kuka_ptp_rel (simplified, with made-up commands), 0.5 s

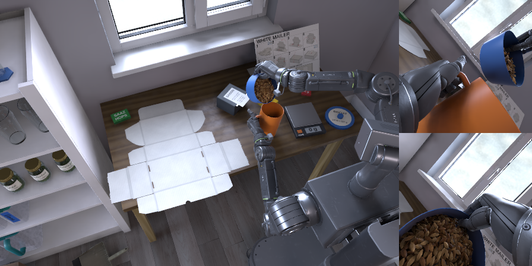R joints 112 21 -107 88 36 -37 82, 675 34 292, 55 26 -79, 72 33 61, 0, tips 14 33 105, 17 44 106, 4 42 105, -10 38 102, -24 40 92. L joints 7 -6 -16 105 -24 -16 109, 593 35 132, 68 -72 13, -72 -69 -7, 0, tips 45 -84 65, 19 -38 47, 4 -37 44, -10 -35 39, -24 -36 47. Torso joints 604. Base. Camera -175 559 1261, 55 -16 -82, -33 -94 -3

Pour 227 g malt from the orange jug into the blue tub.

R: PTP_REL {A1 -1.43, A2 1.35, A3 1.55, A4 2.30, A5 -5.18, A6 -1.53, A7 2.49}
